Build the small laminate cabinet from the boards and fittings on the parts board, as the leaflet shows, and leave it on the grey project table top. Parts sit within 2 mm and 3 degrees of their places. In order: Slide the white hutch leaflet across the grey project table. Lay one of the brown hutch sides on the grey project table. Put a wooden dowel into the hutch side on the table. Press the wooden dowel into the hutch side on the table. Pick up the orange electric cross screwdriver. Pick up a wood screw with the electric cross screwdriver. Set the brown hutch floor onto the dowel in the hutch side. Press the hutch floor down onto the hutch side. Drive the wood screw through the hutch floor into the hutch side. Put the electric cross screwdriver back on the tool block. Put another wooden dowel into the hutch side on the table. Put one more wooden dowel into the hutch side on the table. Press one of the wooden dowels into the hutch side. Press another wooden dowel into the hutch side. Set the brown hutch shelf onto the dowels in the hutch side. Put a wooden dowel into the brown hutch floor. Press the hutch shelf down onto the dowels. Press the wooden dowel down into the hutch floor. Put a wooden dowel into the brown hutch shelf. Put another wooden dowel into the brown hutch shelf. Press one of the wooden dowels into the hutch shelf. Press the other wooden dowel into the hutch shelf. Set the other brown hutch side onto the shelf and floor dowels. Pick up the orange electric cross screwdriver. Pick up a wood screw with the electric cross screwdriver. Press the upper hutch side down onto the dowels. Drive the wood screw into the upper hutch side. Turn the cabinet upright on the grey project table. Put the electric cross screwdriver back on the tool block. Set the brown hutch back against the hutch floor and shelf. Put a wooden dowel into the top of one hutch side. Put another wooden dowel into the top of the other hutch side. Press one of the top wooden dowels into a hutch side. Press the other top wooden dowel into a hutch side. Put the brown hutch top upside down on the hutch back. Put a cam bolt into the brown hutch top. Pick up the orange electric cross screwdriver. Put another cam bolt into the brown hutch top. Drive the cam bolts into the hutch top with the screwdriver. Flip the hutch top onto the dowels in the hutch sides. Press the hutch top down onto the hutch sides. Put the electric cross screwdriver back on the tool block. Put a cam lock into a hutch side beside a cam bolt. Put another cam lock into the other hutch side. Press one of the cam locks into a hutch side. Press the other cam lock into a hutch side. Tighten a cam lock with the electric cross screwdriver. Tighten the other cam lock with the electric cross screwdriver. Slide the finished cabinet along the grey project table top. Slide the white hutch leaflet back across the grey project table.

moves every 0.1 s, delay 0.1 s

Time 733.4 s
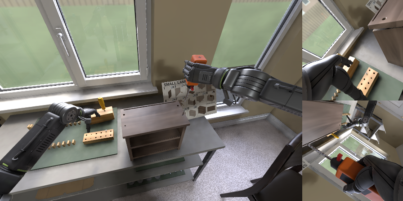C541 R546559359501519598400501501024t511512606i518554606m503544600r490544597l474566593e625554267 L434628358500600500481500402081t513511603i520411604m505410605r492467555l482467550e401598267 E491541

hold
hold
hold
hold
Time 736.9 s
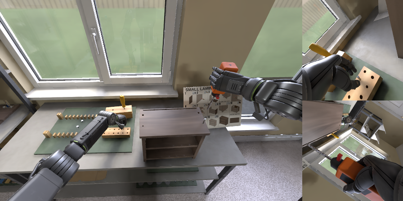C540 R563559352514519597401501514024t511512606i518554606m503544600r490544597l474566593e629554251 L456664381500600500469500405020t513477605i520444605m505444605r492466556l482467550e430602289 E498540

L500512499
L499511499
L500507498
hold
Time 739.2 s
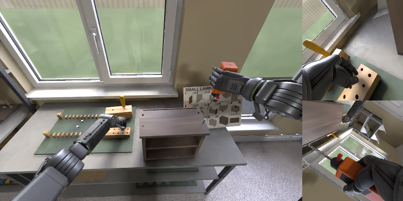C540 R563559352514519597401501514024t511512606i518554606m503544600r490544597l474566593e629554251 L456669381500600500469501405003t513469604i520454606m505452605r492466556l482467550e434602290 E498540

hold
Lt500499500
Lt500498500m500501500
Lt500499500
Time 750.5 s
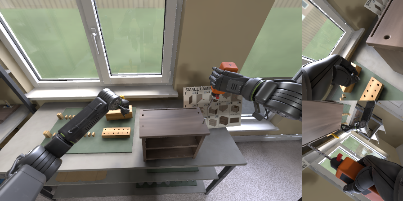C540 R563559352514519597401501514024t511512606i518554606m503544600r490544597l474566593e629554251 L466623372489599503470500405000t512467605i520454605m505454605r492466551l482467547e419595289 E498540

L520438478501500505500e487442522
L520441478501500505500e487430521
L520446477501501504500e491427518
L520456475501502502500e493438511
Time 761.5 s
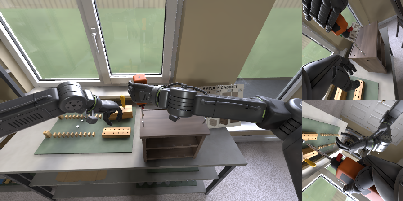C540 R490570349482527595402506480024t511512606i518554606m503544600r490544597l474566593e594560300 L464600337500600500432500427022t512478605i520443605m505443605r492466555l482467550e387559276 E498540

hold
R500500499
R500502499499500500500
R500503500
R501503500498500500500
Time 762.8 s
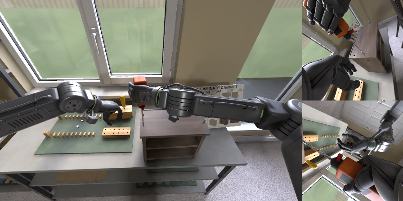C540 R490572350482529594402505480024t511512606i518554606m503544600r490544597l474566593e593561300 L464600337500600500432500427022t512478605i520443605m505443605r492466555l482467550e387559277 E498540

R501501499501500500500
R501501498
R501501496502500500500
R501500495503500501500
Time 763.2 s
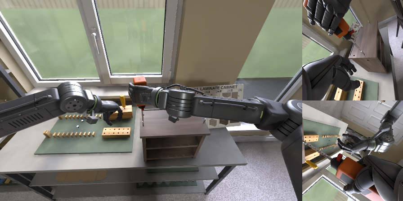C540 R490573350482529594402505480024t511512606i518554606m503544600r490544597l474566593e593561300 L464600337500600500432500427022t512478605i520443605m505443605r492466555l482467550e387559277 E498540

R501499493503500501500
R501499493503500501500
R501499493503500500500
R501499494503500500500
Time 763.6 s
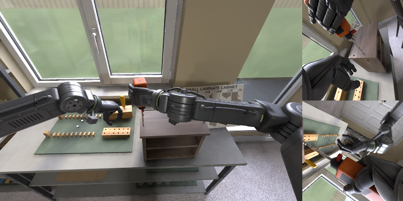C540 R490572348482525595402505480024t511512606i518554606m503544600r490544597l474566593e594563300 L464600337500600500432500427022t512478605i520443605m505443605r492466555l482467550e387559277 E498540

R501499494503500500500
R501499495503500501500
R501499496
R501500498
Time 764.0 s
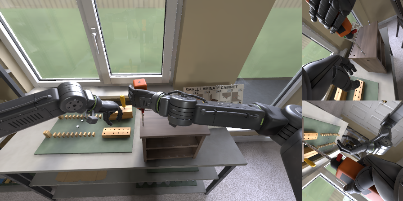C540 R490572347482522596402506480024t511512606i518554606m503544600r490544597l474566593e594565299 L464600337500600500432500427022t512478605i520443605m505443605r492466555l482467550e387559277 E498540

hold
hold
hold
hold
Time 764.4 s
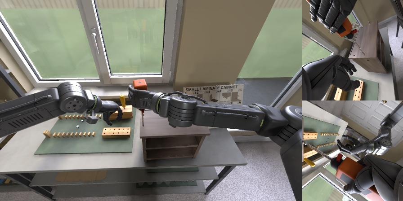C540 R490572347482522596402506480024t510512606i518554606m503544600r490544597l474566593e594565299 L464600337500600500432500427022t512478605i520443605m505443605r492466555l482467550e387559277 E498540

R501500499
R501501499
hold
hold
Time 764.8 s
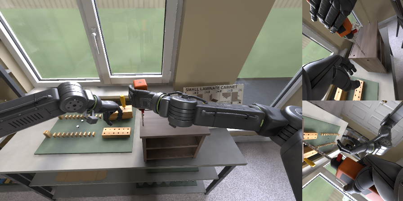C540 R491572347482522596402506480024t510512606i518554606m503544600r490544597l474566593e594565299 L464600337500600500432500427022t512478605i520443605m505443605r492466555l482467550e387559277 E498540

R501502500
hold
R501503500
hold
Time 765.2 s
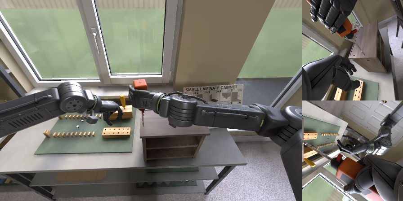C540 R491573347481522596402505480024t510512606i518554606m503544600r490544597l474566593e594565299 L464600337500600500432500427022t512478605i520443605m505443605r492466555l482467550e387559277 E498540

R500504500
hold
R501504500
R501504500
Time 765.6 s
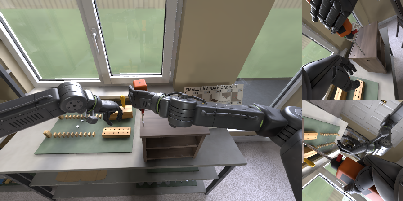C540 R490573347481522596402506480024t510512606i517554606m503544600r490544597l474566593e594566300 L464600337500600500432500427022t512478605i520443605m505443605r492466555l482467550e387559277 E498540

R501505500
hold
R501505501
R501505501
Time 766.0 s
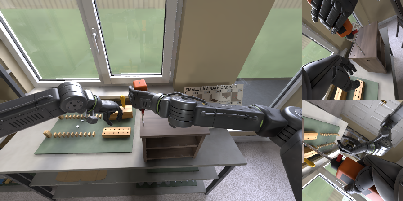C540 R490573347481522596402506479024t509512606i517554606m503544600r490544597l474566593e594566300 L464600338500600500432500427022t512478605i520443605m505443605r492466555l482467550e387559278 E498540

R501506501
hold
R501506501
R501506501
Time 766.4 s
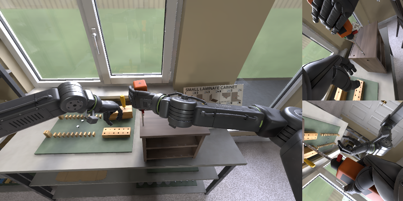C540 R490573347481522596402506479024t509512606i517554606m503544600r490544597l474566593e594566300 L464600338500600500432500427022t512478605i520443605m505443605r492466555l482467550e387559278 E498540

R501506501
R501507501
hold
R501507501
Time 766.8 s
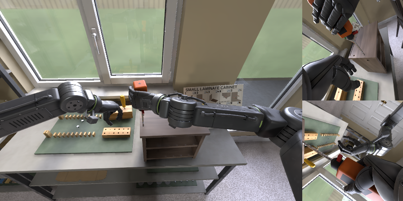C540 R490574347481522596402506479024t509512606i517554606m503544600r490544597l474566593e594566300 L464600338500600500432500427022t512478605i520443605m505443605r492466555l482467550e387559278 E498540

hold
R501507501i500484496
R501507501
R501507501
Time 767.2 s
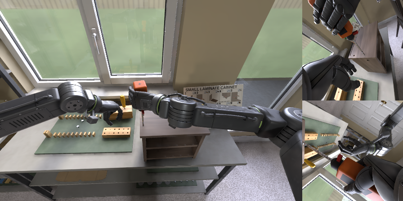C540 R490574347481522596402506479025t509512606i518555607m503544600r490544597l474566593e594566300 L464600338500600500432500427022t512478605i520443605m505443605r492466555l482467550e387559278 E498540

R501508502
Ri499484496
R502508502
hold
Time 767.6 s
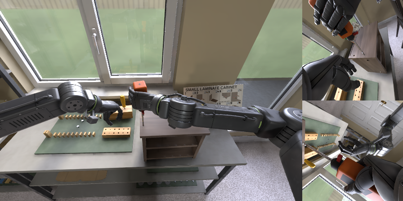C540 R490575347481522596402505479025t508512606i517555607m503544600r490544597l474566593e594567300 L464600338500600500432500427022t512478605i520443605m505443605r492466555l482467550e387559278 E498540

R502508502
R501508502
R501508502
R501509502
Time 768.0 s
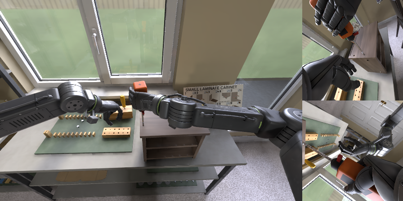C540 R490575347480522596402505479025t508512606i517555607m503544600r490544597l474566593e594567300 L464600338500600500432500427022t512478605i520443605m505443605r492466555l482467550e387559278 E498540

hold
R502509502
hold
hold
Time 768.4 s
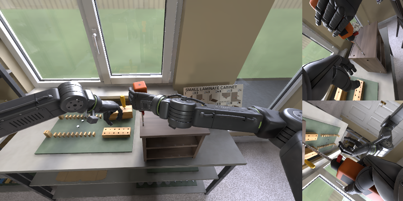C540 R490575347480522596403505478025t508512606i517556607m503544600r490544598l474566593e594567300 L464600338500600500432500427022t512478605i520443605m505443605r492466555l482467550e387559278 E498540

hold
hold
hold
hold
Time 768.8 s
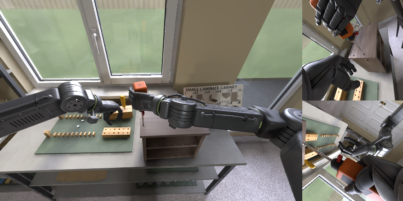C540 R490575347480522595403505478025t507512606i517556607m503544600r490544598l474566593e595567300 L464600338500600500432500427022t512478605i520443605m505443605r492466555l482467550e387560278 E498540

hold
R502506502
R501503502
R501500502
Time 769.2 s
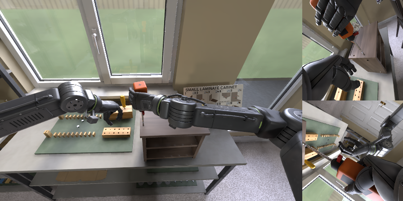C540 R490575347480522595403505478025t508512606i517556607m503544600r490544598l474566593e595567300 L464600338500600500432500427022t512478605i520443605m505443605r492466555l482467550e387559278 E498540

R501498501
R501495500
R501493498
R501488497
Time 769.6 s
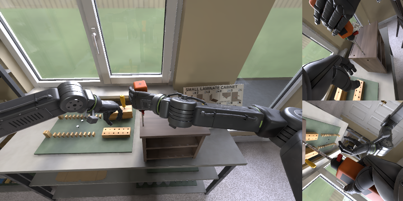C540 R490574347481522596402506479025t510512606i517555607m503544600r490544597l474566593e594566299 L464600337500600500432500427022t512478605i520443605m505443605r492466555l482467550e387559277 E498540

R501484496t498517499
R501483496t497515499
R500484497t497514500i500484496
R500487498t497513500
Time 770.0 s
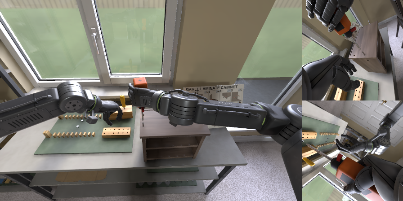C540 R491570346482522596402506480025t510512606i517555607m503544600r490544597l474566593e594564299 L464600337500600500432500427022t512478605i520443605m505443605r492466555l482467550e387559277 E498540

R500491498
Rt497514500i499484496r501492496
hold
hold
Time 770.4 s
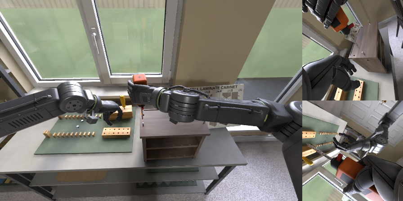C540 R490567346482521596402506480029t509509606i518556608m503544600r490544598l474566593e594562299 L464600337500600500432500427022t512478605i520443605m505443605r492466555l482467550e387559277 E498540

hold
R517485502499503500500 L523499501500502500500
R535472505499506501500 L546499504500504500500
R552466508498508502500e536473476 L565499506500505500500
R562470508498509502500e539477468 L572499507500505501500
